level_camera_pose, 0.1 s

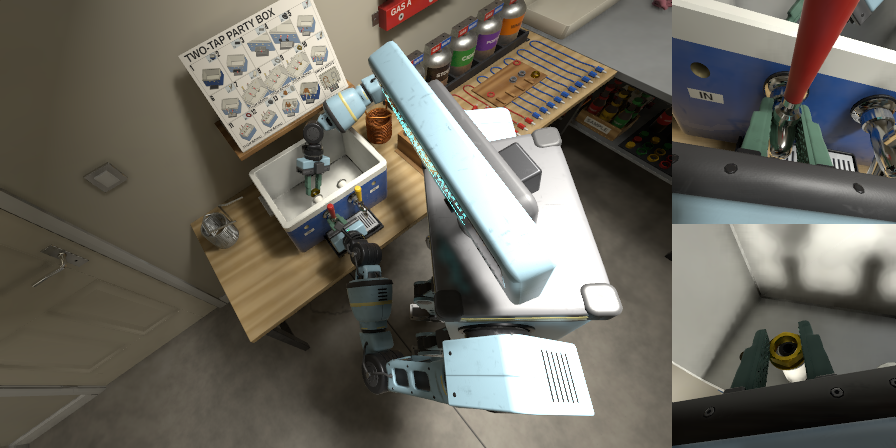R -232 916 629, -17 80 -58, 72 50 47, 30. L -154 916 501, -51 37 78, 84 -1 55, 23. Base. Camera 1079, -14 87 46, 99 16 0
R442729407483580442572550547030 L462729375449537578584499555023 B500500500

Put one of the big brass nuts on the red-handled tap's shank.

R442730407483580442572550547000 L462729375449536578584499555000
